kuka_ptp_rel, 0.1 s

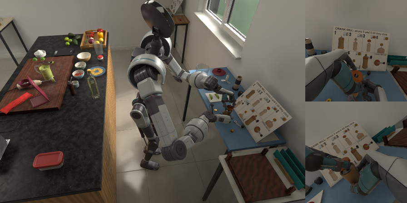R joints 48 46 -74 112 -16 -41 148, 644 -15 911, 37 80 -48, 91 -42 -1, 28, tips 21 24 153, 22 89 154, 9 56 79. L joints 35 25 -41 121 5 -81 94, 646 -1 998, 31 -53 -79, -86 -51 1, 31, tips 23 -23 153, 22 -92 154, 9 -56 78. Torso joints 553. Base. Camera 217 -1126 2036, -12 71 -69, 99 17 0

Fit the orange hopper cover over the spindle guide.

R: GRIP(13.0)
L: PTP_REL {A1 -0.12, A2 -0.03, A3 -0.07, A4 0.04, A5 -0.15, A6 0.02, A7 0.05}
L: GRIP(15.6)
